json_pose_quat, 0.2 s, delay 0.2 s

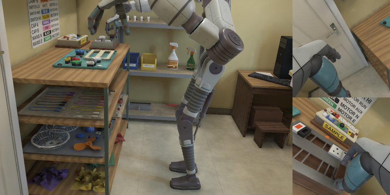R 662 -635 946, -1 -2 -100, 100 0 -1, 24, tips 21 27 153, 22 88 154, 9 56 79. L 459 575 1143, 0 0 -100, -100 0 0, 119, tips 21 14 152, 30 -130 154, 6 -130 154. Base. Camera 250 1750 1308, 4 -93 -36, -100 -6 4
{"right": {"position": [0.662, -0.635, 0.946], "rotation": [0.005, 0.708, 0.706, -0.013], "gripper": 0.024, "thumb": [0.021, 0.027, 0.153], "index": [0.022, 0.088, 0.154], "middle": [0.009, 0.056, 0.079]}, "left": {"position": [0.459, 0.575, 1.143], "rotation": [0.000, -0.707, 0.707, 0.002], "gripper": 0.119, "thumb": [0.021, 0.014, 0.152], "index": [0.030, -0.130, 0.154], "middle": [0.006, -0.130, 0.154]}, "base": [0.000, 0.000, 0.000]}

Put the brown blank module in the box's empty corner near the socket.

{"right": {"position": [0.662, -0.636, 0.937], "gripper": 0.009, "thumb": [0.022, 0.043, 0.150], "index": [0.024, 0.072, 0.151]}}
